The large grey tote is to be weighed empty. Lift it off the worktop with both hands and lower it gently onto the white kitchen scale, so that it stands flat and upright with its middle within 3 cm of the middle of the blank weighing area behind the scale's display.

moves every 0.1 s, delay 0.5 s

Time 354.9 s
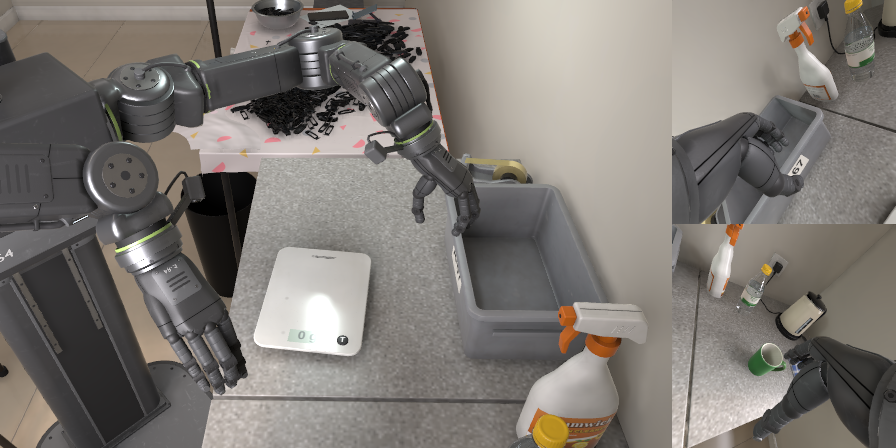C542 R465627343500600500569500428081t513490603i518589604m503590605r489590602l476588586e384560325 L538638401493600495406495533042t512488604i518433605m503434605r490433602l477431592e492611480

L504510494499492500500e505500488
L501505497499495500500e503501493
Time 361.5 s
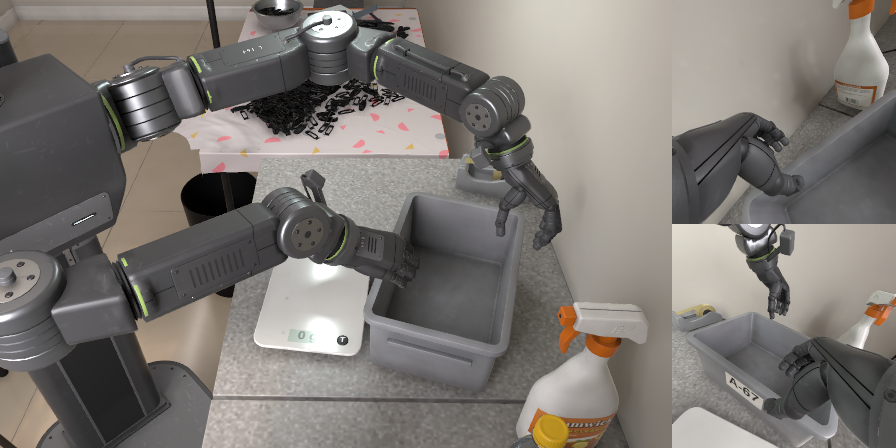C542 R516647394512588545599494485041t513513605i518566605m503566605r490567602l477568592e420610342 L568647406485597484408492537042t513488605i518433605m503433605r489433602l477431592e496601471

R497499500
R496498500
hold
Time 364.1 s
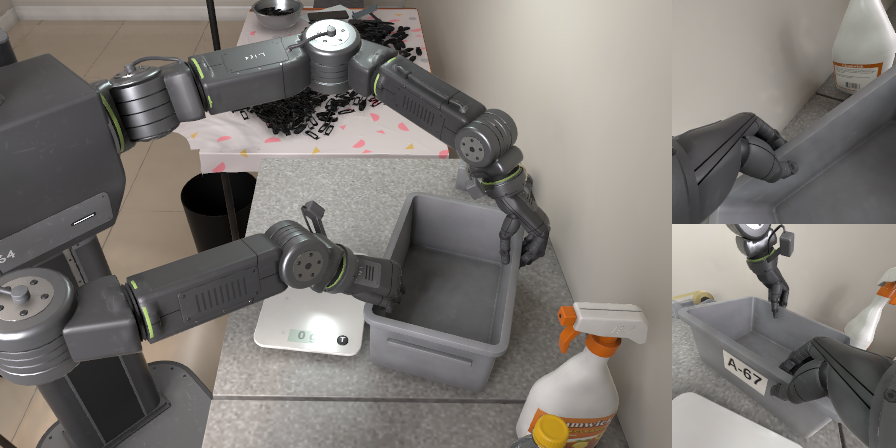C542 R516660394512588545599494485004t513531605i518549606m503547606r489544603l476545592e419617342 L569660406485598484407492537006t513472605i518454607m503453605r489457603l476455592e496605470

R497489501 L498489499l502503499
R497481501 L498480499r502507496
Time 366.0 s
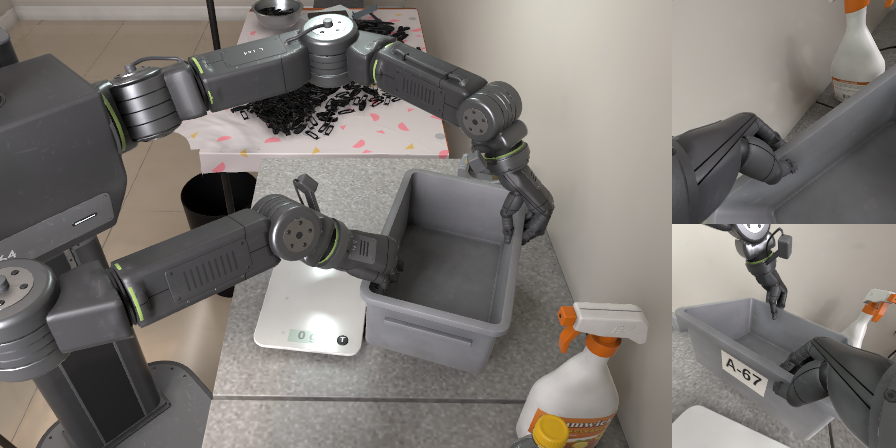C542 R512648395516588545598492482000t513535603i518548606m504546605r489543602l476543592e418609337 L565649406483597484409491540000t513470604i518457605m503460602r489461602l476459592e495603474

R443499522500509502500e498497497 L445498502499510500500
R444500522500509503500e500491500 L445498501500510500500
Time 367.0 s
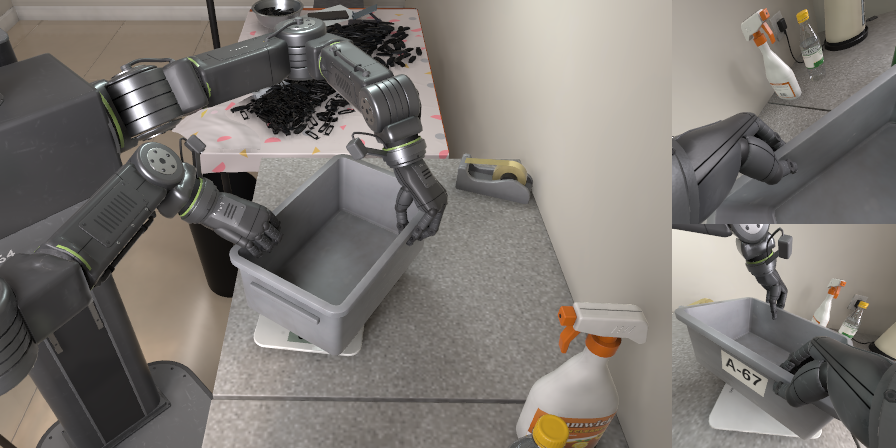C542 R469648411527587540589492456000t513535603i518548606m504546605r490543602l476543592e414604331 L523648407480598490423491563000t513470604i517456606m503461602r490462602l476459592e482613495

R497507501 L497505500
R498506501 L498504500
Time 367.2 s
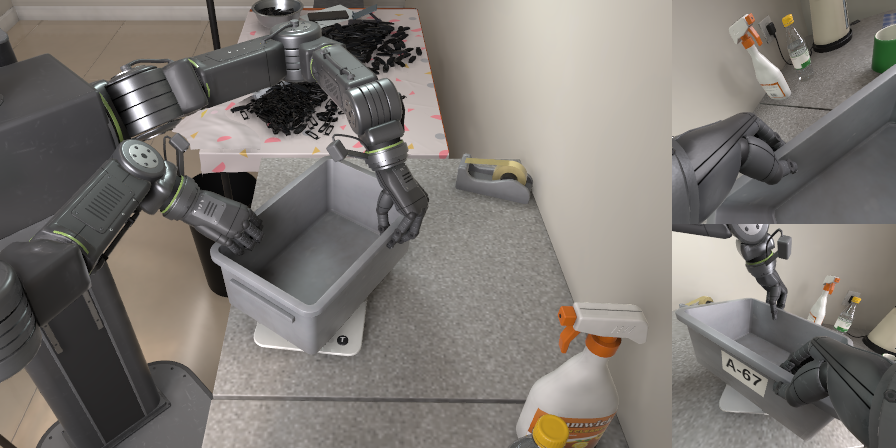C542 R463650413529587539588492453000t513535603i518548606m504546605r490543602l476543592e415603333 L517650407480597490425491566000t513470604i517456606m503461602r490462602l476459592e480614496

R498505501501499502500 L498503500
R498504501 L499503500
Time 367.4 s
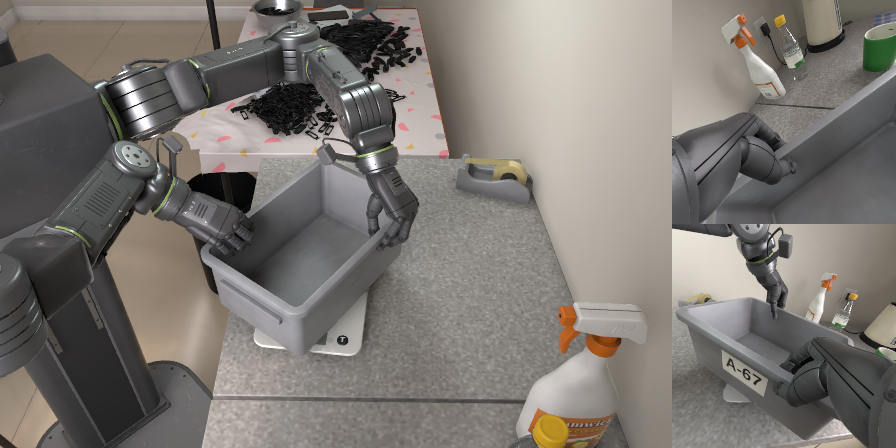C542 R461652414530588538587491451000t513535603i518548606m504546605r490543602l476543592e416603335 L515652407479597490426491567000t513470604i517456606m503461602r490462602l476460592e479615497

R498503500t504530484m500489494r501493496 L499502500
R499503500 L499502500
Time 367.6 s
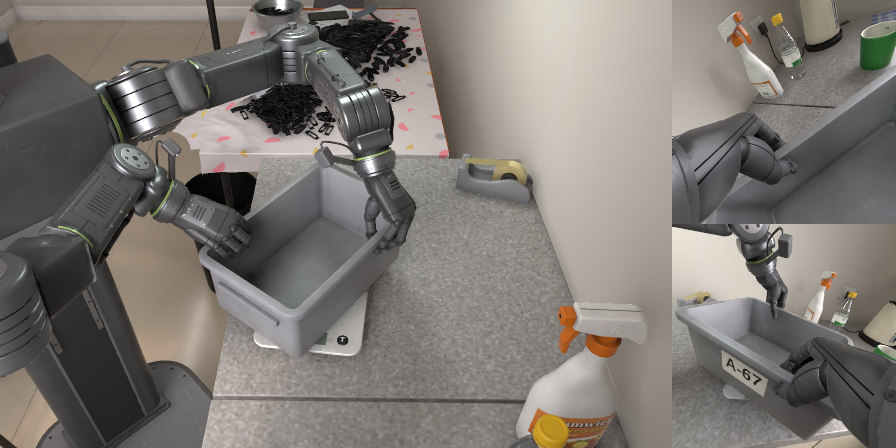C542 R461653414530588538587491451000t513535603i518548606m504546605r490543602l476543592e416604335 L515653407479597490426491567000t513470604i517456606m503461602r490462602l476460592e479616497

Lm501503499
R498501500
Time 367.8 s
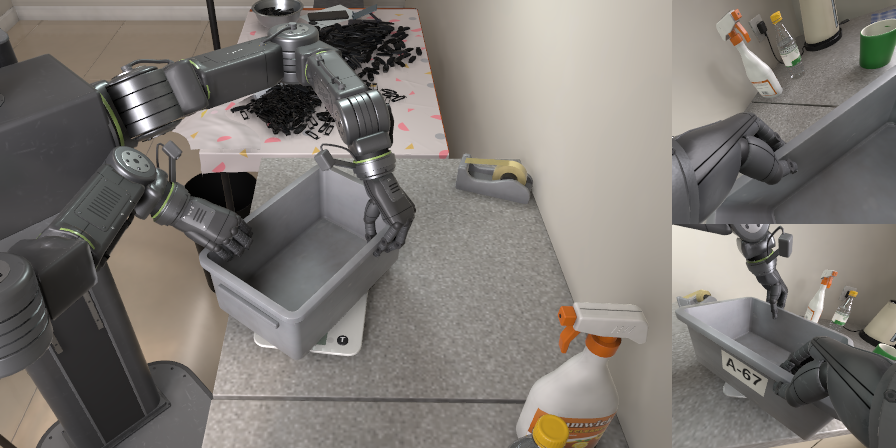C542 R461654414529588538587492451000t513535603i518548606m504546605r490543602l476543592e416605335 L515654407479597490426491567000t513470604i517456606m503461602r490462602l476460592e479616497

hold
hold
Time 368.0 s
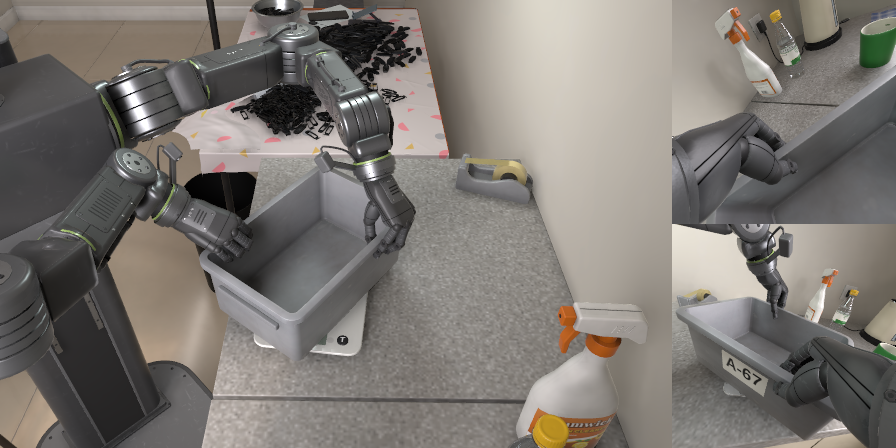C542 R461655414529588538587492452000t513535603i518548606m503546605r490543602l476543592e417605335 L515655408479597490426491567000t513470604i517457606m503461602r490462602l476460592e479616497

hold
R498501500t503524488i499482491m502492496r500495498 L498501499t504470485i499517492m500502498r501503498
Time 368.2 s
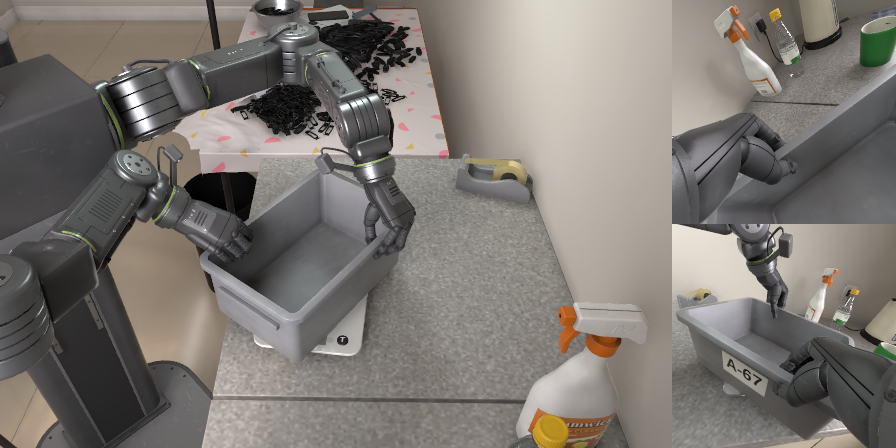C542 R461656414529588538587492452000t513534603i518548606m502545604r490543602l476543592e417605335 L515655408479597490426491567000t513470604i517457606m503460602r490462602l476460592e479616497

Rt501508497i500494498m501497499r500498499 Lt501489497i500506498m500501500r500501499l501501500
Rt500499500i501500500m500501500r500501500l500501500 Lt500501500i500499500m500499500r500499500l500499500
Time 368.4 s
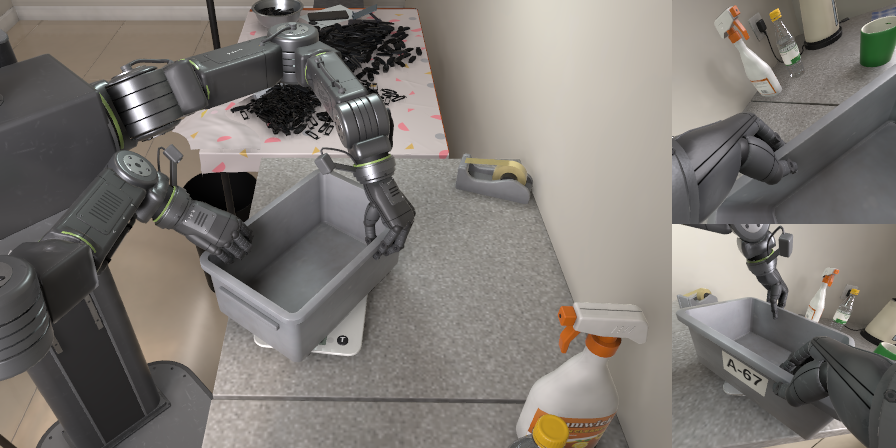C542 R461656414529588538587492452000t513535603i518548606m502545604r490543602l476543592e416605335 L515655408479597490426491567000t513470604i517457606m504460603r490462602l476460592e479616497

Rt500499500i501501500l500502500 Li500498500m500498500r500498500l500498500
Rt500499500i500502500m499502500r500502500l500503500 Lt500501499i500498500m500497500r500498500l500498500
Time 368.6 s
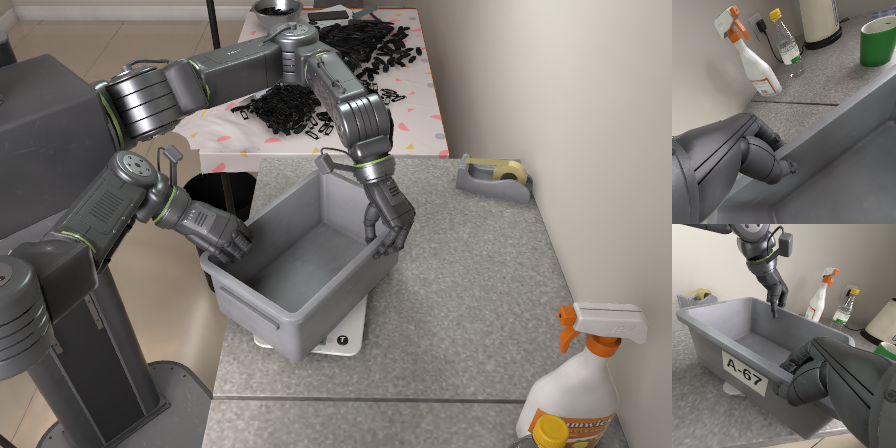C542 R461656414529588538587492452000t513535603i518548606m502545604r490543602l476543592e416605335 L515655408479597490426491567000t513470604i517457606m504461603r490462602l476460592e479616497

R499499501t500499500i500502500m499502500r500502500l500503500 L499499501t500501499i500497500m500497500r500497500l500497500
R499497500t500494500i500505500m499507500r500505500l500507500 L499497501t500504499i500493500m500494501r500493500l500492500
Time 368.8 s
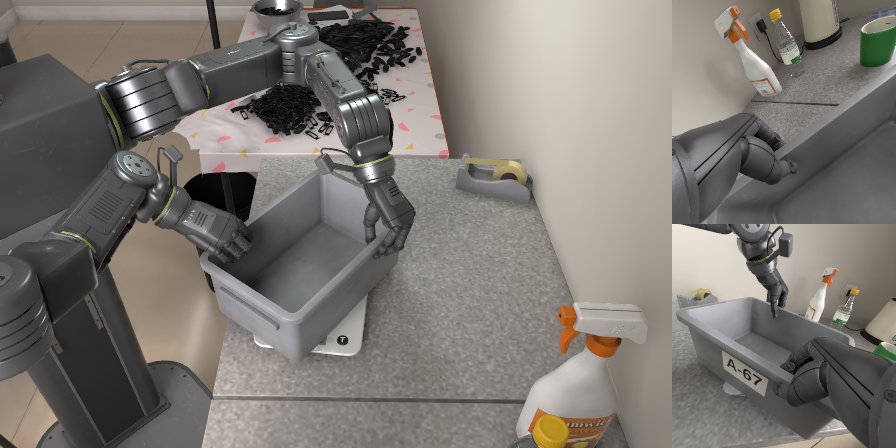C542 R461656414529588538587492452000t513534603i517548605m502546605r489544602l476543592e416605335 L515656407479597490426491567000t513471605i517457606m504461602r490462602l476460592e479616497

R499495500t499486500i500511499m499511500r500514501l500515500 L499495500t500509500i500487500m500487502r500486501l500486500
R499491500t500482501i500514499m501514500r499516501l499517500 L498491500t500512500i500484499m500483502r500479500l501481500
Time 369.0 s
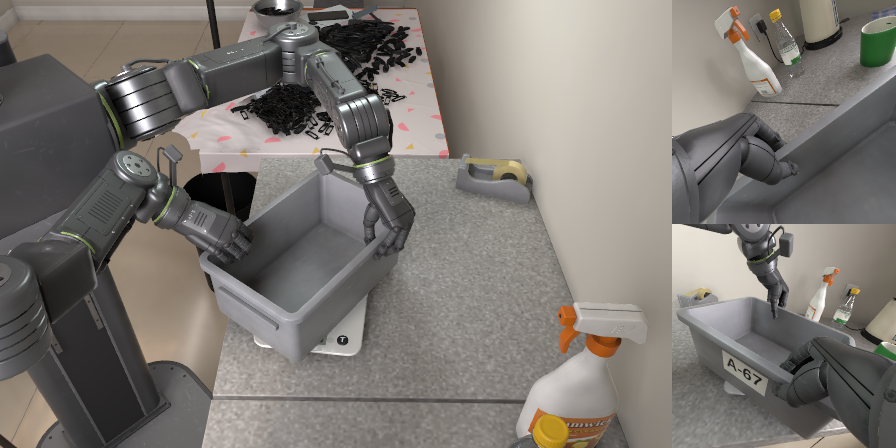C542 R460656414528588538587493452004t513532603i518550606m502547605r490545602l476544592e416605335 L515656407479597490426491567003t513473605i517456606m504460602r490461602l476459592e479616497

R498487500t500482501i500515500m501514501r499517500l501517500 L498486500t500514501i500483500m499481502r500478500l500481500
R497479499m501511500r500511500l500514500e497481498 L499479501t500511500i500486500m499484501l501484500
